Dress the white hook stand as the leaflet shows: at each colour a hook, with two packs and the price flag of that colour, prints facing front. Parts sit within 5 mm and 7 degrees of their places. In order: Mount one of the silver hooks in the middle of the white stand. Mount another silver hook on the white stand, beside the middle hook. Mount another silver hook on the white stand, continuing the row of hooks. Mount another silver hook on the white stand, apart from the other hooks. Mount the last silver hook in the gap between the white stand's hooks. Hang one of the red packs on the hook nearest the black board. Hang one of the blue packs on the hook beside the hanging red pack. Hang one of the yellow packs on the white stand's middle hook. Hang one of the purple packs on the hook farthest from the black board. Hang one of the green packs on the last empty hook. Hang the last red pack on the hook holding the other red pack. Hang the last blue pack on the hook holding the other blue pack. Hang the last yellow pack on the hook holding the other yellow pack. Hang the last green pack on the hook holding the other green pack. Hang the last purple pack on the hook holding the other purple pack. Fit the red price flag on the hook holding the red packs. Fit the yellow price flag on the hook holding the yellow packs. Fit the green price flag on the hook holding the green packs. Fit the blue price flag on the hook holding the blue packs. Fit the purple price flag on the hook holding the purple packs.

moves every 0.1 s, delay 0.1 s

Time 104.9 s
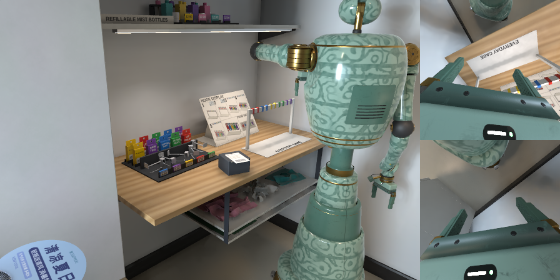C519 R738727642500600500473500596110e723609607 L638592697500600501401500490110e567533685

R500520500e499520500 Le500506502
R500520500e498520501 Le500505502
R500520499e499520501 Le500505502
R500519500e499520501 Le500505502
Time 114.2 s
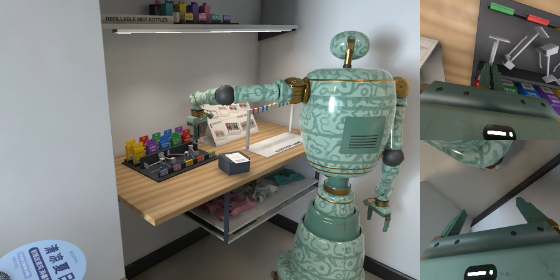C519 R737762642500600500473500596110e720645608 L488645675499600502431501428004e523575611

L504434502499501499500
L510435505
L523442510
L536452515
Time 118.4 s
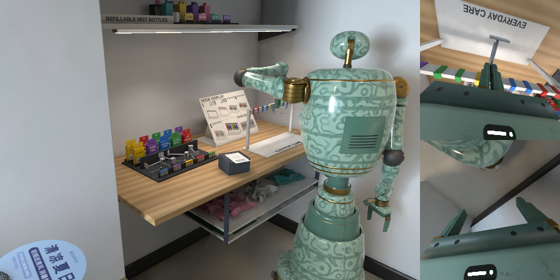C519 R737762642500600500473500596110e720645608 L604616724498600503427501432004e547566680

hold
L499501500500500500520
hold
hold
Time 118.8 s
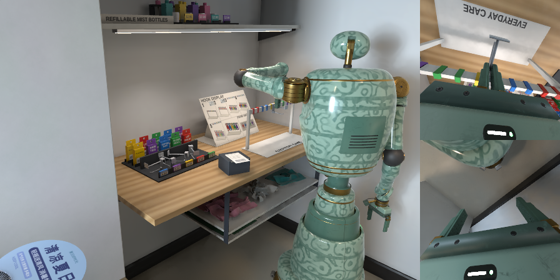C519 R737762642500600500473500596110e720645608 L604616724498600503427501431006e547566679

hold
L501496500
L501490500
L499478499500503500500e501491500
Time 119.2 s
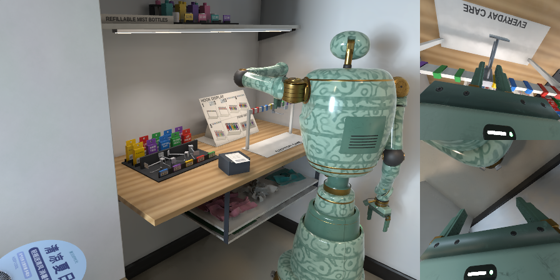C519 R737762642500600500473500596110e720645608 L604615724498600503427501432024e547566679

L498465498500508500500
L491460495500513500500
L481462489500516500500
L468474480499519500500
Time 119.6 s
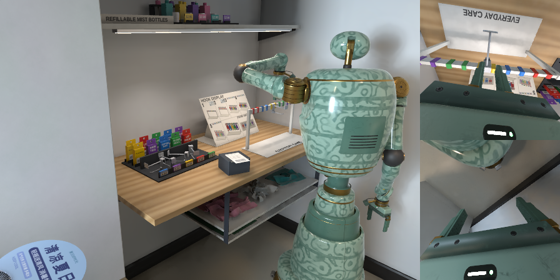C519 R737762642500600500473500596110e720645608 L601601722498600504418501442024e546560678

L456489473499522500500
L448501468500524500500
L445510466500524500500
L445514466500525501500
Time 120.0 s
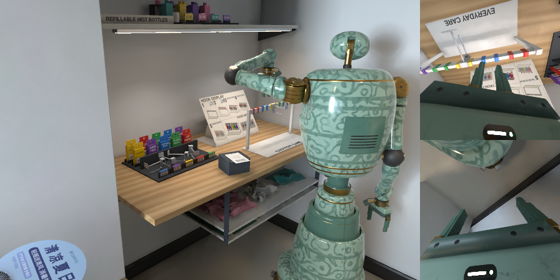C519 R737762642500600500473500596110e720645608 L582597711500600505404501472024e534561663

L445515466499525501500
L445515466499525501500
L445516466500525500500
L444516465500525500500
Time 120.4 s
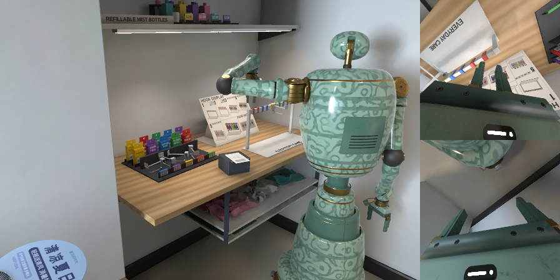C519 R737762642500600500473500596110e720645608 L559603697501600505400501509024e523568638

L444515465500524501500
L445514466500524501500
L445514466500525500500
L445515466500525500500
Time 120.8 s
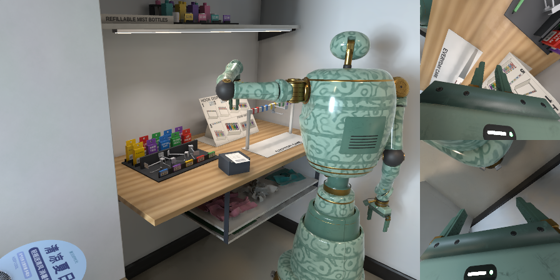C519 R737762642500600500473500596110e720645608 L535610683503600505410501544024e522569612

L445515466500525501500
L446514467500525501500
L445514467500525501500e506509481
L445515466500525500500e504512488
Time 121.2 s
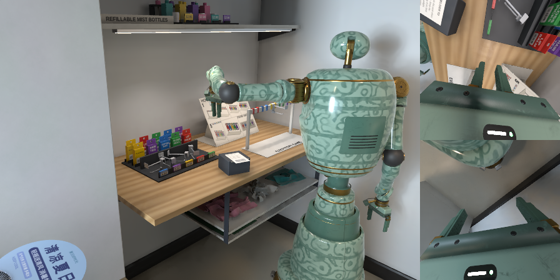C519 R737762642500600500473500596110e720645608 L511616669505600504432501574024e526570598

L445515466500525500500e503511493
L446515467500525501500e501510498
L446516467500525501500e498510505
L449522469500524501500
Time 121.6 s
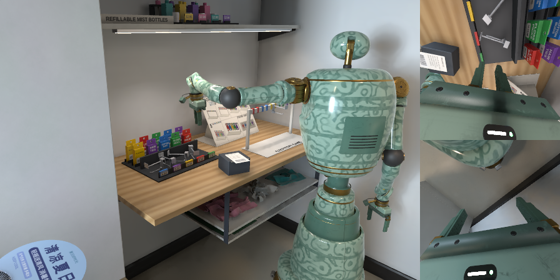C519 R737762642500600500473500596110e720645608 L488623655507600502463500593024e527574595

L453531472500524501500
L463538478500523501500
L475543486500521501500
L486538492500517502500
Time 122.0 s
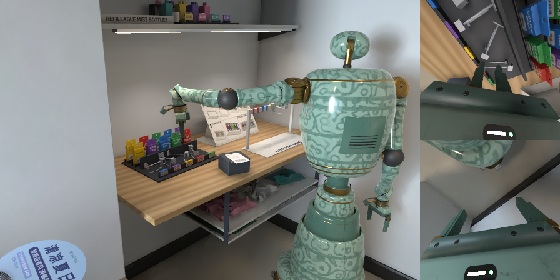C519 R737762642500600500473500596110e720645608 L470637644508600500497500600024e525577601

L494527497500511502500
L498515499500506501500
L499506500500503501500
L500502501
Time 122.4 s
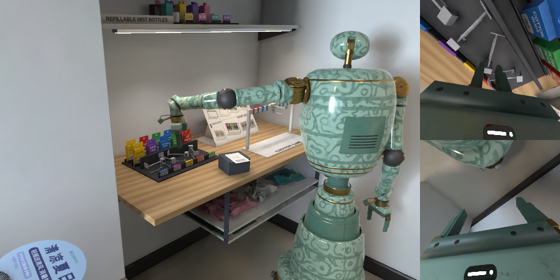C519 R737762642500600500473500596110e720645608 L467648642507600499512500599024e524578606

hold
hold
hold
L500504500501500500500
L500509500
